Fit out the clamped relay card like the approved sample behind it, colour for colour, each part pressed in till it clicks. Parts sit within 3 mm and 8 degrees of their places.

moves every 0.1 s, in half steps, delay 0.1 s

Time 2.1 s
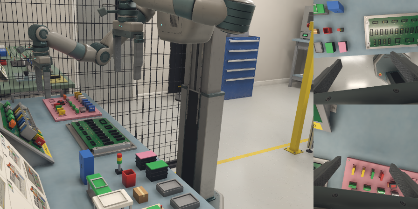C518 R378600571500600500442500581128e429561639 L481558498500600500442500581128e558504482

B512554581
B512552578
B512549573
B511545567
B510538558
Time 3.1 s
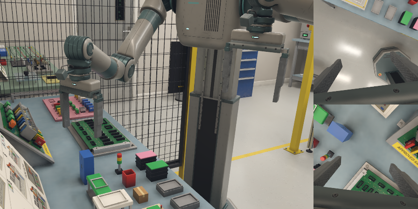C518 R443600476499600501414499551128e464561555 L567558451500600500414499551128e648504467

hold
hold
hold
hold
R491496530500504500500e444500533 L500498503
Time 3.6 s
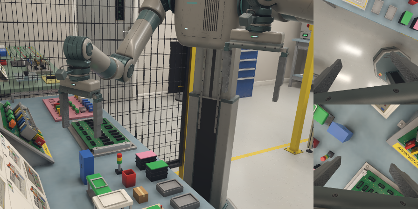C518 R442600477500600500414500551128e464561554 L566558451500600500414500551128e649504467

R479498564500508500500e400504571
R465500600500512500500e367506606
R465502620500514497500e374504619
R465500630500516497500e388502624
R467498631500516497460e406502622
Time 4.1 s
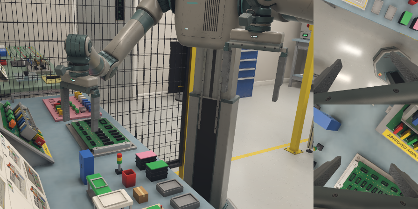C518 R437600492499600500418499557128e446563569 L566557452500600500414500551128e648504467

R466498629501516498460e415494621
R463498629502516497460e413480624
R463498629502516497460e408460631
R461500632502516497463e407444635
R464498632501514498500e410428638
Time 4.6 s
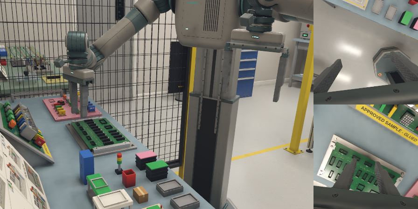C518 R430600519499600500425499567037e426561597 L566558451500600500414500551128e649504467

R464498632501516498500e415412638 L500498503
R467498631501516498500e432414636
R465498630500516497500e453426634
R465498630500516497500
R463498629500516497500
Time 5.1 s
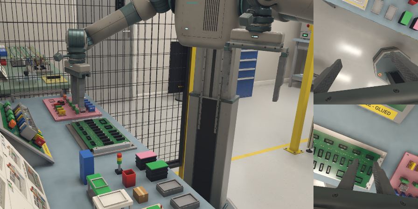C518 R422601547499600499434500575037e409544628 L566558451500600500414500551128e649504467

R463498629501516498500
R465502627501516498500e497428624
R466510626501516498500e502422617
R466524621500516500500
R469546611502516501500
